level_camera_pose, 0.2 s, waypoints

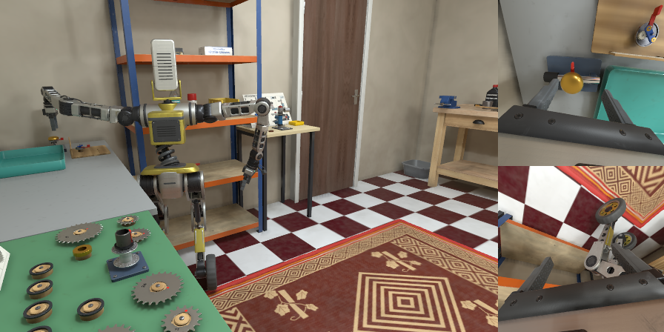R -34 642 1807, -33 94 10, -28 0 -96, 110. L -1164 281 1869, -1 100 0, 40 1 -92, 81. Base. Camera 1244, 0 28 96, 100 2 0
R492661702467594510472500404110 L209570717499600500540501408081 B500500500

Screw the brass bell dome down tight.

R491661702 L214566716500600500553500415086
